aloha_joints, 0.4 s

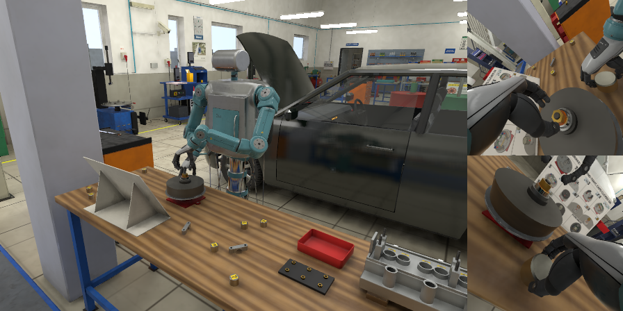R joints 4 26 -54 119 -17 -81 63, 319 -113 52, -1 -1 -100, 100 -8 -1, 50, tips 15 10 124, 24 75 125, 7 74 126. L joints 42 17 -50 98 48 -73 -10, 445 -1 182, 0 0 -100, -44 90 0, 44, tips 15 -17 124, 24 -76 125, 6 -76 125. Torso joints 420. Base. Camera 1406 1085 715, -75 -59 -31, -62 78 1
[0.735, 0.291, -0.867, 1.712, 0.829, -1.281, -0.168, 0.46, 0.015, -0.017, 0.124, 0.024, -0.076, 0.125, 0.006, -0.076, 0.125, 0.072, 0.454, -0.937, 2.069, -0.293, -1.410, 1.104, 0.52, 0.015, 0.010, 0.124, 0.024, 0.075, 0.125, 0.007, 0.074, 0.126, 0.420, 0.000, 0.000, 0.000]

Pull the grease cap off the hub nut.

[0.766, 0.290, -0.876, 1.634, 0.966, -1.265, -0.362, 0.46, 0.015, -0.017, 0.124, 0.024, -0.076, 0.125, 0.006, -0.076, 0.125, 0.073, 0.439, -0.940, 1.995, -0.299, -1.366, 1.112, 0.38, 0.015, 0.009, 0.124, 0.024, 0.076, 0.125, 0.006, 0.075, 0.125, 0.420, 0.000, 0.000, 0.000]
